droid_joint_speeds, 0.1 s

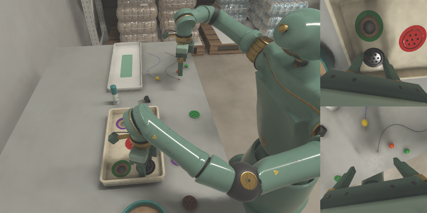R joints 133 69 -92 120 -119 128 -153, 466 -316 96, 0 0 -100, -34 -94 0, 110. L joints 104 13 -64 60 124 -139 71, 678 126 27, 0 2 -100, -41 -91 -1, 55. Torso joints 126. Camera 673 515 656, -9 -72 -69, -99 14 -2

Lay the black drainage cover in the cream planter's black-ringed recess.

[0.01, 0.01, 0.00, 0.01, 0.00, 0.01, 0.00, 0.00, 0.17, 0.03, -0.09, 0.04, 0.27, -0.11, 0.15, 0.50, 0.000]
